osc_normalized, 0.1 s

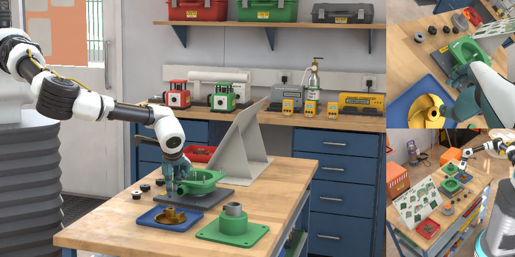R 354 -499 85, 0 -1 -100, 59 81 0, 42, tips 15 18 125, 24 75 125, 7 75 125, -10 40 66, -21 39 60. Base. Camera -395 -1956 615, 48 85 -20, 87 -49 1

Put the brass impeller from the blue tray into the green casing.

[-0.026, -0.046, -0.016, 0.001, 0.000, 0.038, 0.13, 0.000, 0.000, 0.000, 0.000, 0.000, 0.000, 0.000, 0.000, 0.000, 0.000, 0.000, 0.000, 0.000, 0.000, 0.000, 0.000, 0.000, 0.000]
